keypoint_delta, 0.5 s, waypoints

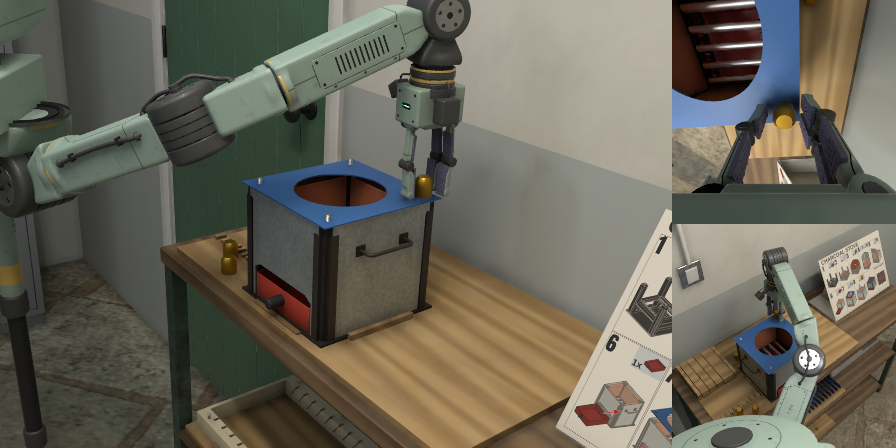R 143 383 1073, 0 100 0, 84 0 54, 42. Base. Camera 600, 1 39 92, 100 -4 0

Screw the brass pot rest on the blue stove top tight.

R500500500550500514450500486 B500500500
